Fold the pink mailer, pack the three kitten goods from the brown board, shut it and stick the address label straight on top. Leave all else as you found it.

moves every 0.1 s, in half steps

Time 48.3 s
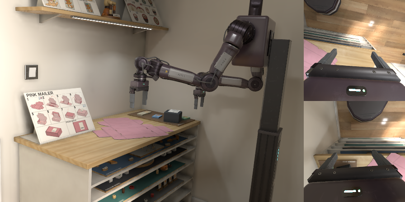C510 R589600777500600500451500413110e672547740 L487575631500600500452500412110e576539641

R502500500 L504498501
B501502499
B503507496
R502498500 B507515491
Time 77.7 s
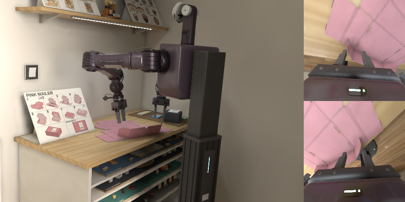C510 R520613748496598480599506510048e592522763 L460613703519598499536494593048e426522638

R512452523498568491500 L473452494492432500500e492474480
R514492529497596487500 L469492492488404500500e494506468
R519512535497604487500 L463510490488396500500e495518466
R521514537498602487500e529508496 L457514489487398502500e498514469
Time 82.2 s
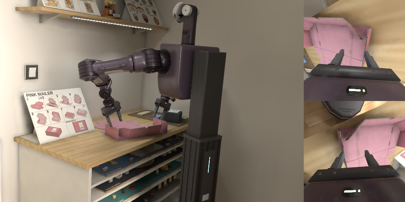C510 R518619759471592475428462442065e607533759 L452619705530592524428539442064e425532618

R500458541507500493500 L460458508494500509500
R482474576515498485500 L430474535486500518500
R459506592517498479500 L419506559484500519500
R447536589517500479500e375494511 L424534572483500521500
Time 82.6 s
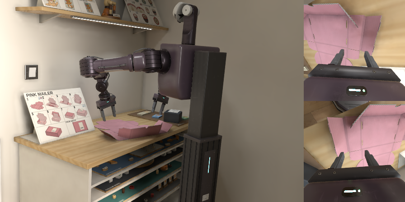C510 R514614773480596483426474439064e596530762 L439614712520596517425527439064e425529629

R441560568516500481500 L445560570483500521500
R444572544516500481500 L469572563484500519500
R460568514513500484500 L496568542489500516500
R475552495512500490500 L509554524493500513500
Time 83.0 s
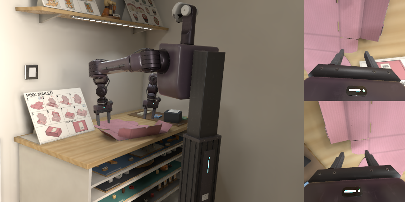C510 R502629784493600493423490437064e570533759 L431629726508600506423510437064e432533652

R489530492 L510530510
L506508501499500504500
hold
hold
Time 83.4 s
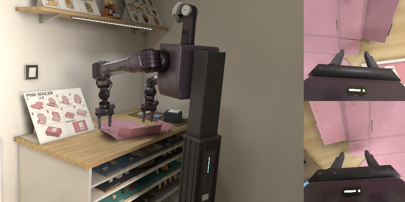C510 R500633783495600496423494436064e567535758 L432633727504600504422506437064e435535656

R495522495 L507522504500498500500
R491542492 L511542506e521516525
R490538490 L513538505
R490522490 L511522506
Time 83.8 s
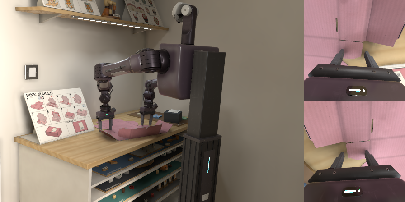C510 R498639782495600496423494436064e563539756 L434639728504600504423506437064e437538659

R491510486 L513510507
R491504486 L515502507
R491504486 L513502507
R491504486 L509502504
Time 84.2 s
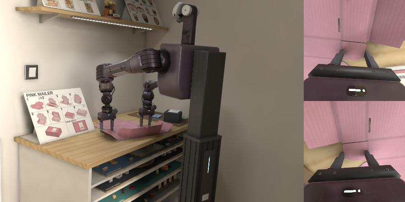C510 R497640781496600497423495436065e561539754 L435640730504600503423505437065e439539661

R492502488 L509500504
R492500488 L509498504503500496500
R492494488493500507500 L509492504506500493500
R492484488489500512500 L509484504508500489500
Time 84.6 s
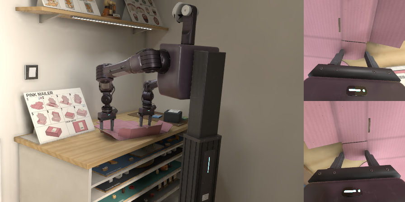C510 R497640781496600496423495437066e561539755 L435640730504600504423506436065e439539660

R490470488489498516500 L511470504513502486500
R491460486489498516500 L515458507513502484500
R487458483487500516500 L518456510513500484500
R484462480487500516500 L522462513513500486500
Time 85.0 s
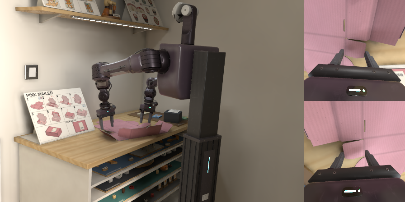C510 R496633780487599489424483438066e568537758 L436633730513599511424517437065e434537654

R482468480489498514500 L522468515511502488500
R485476483492498511500 L518476512509502487500
R508492502e507494504 L497490493
R529508520e509496504 L475510474
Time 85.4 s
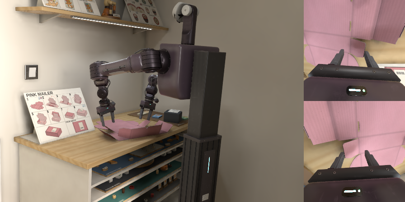C510 R495629779481597485425476438064e571536759 L437628731519597516425525438064e432536650

R532536523 L469538473500500500500
R518556510500500500500 L485556485
R501542494 L506542499500500502500
R488514487 L514514509
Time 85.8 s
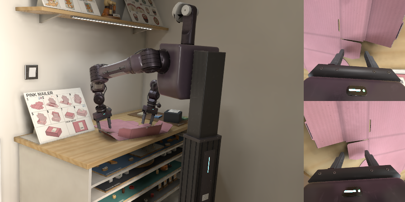C510 R499638782481597484425475438064e570539758 L433638728519597515425524438064e434539650

R485496485497500504500 L518496512505500497500
R487490483494500509500 L516488509508500491500
R492480488489500514500 L511480504511500486500
R496470491486500518500 L511470504514500482500
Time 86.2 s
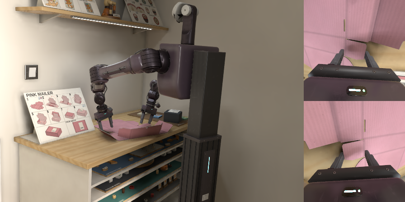C510 R496636780476595480427469439065e571540758 L436636730524595520427531439065e433540649

R492464490486500518500 L513464507514500482500e491492484
R488462487487500516500 L516462509513500484500
R485462485489500512500 L518464512511500488500
R484470480494500507495 L520472512506500493495
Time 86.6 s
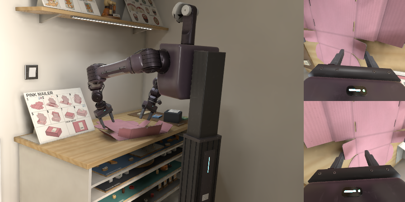C510 R494629778466590472431456443065e576539759 L438629732534590528431544443064e431538644

R489492485500500500500 L516492509500500500500
R497514493506500493500 L509512504494500507500
R501522496508500489500 L504520501492500511495
R500518498508500491495 L500518498492500511500
